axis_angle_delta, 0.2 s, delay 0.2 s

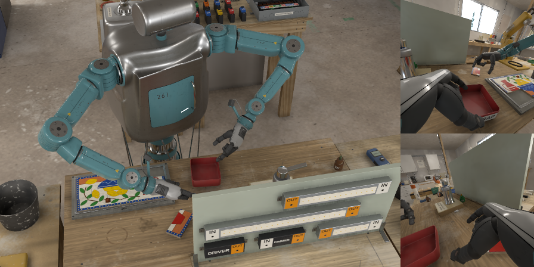R 465 -131 77, -20 74 -64, 95 29 4, 49, tips 15 3 125, 15 91 126, 6 43 74. L 367 67 89, -32 -69 -65, -91 42 0, 50, tips 15 -2 124, 15 -91 125, 6 -43 74. Base. Camera 1487 -682 1381, -64 38 -67, 52 85 -1

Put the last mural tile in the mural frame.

right position: 1.0 -1.1 -0.5; rotation: -0.26 -0.04 0.96 2.3; gripper: 5.0; thumb: 0.0 0.0 0.0; index: 0.0 0.0 0.0; middle: 0.0 0.0 0.0
left position: -0.1 -0.2 0.0; rotation: 0.96 -0.25 -0.13 0.2; gripper: 5.0; thumb: 0.0 0.0 0.0; index: 0.0 0.0 0.0; middle: 0.0 -0.1 0.0
base: -0.1 0.0 0.0
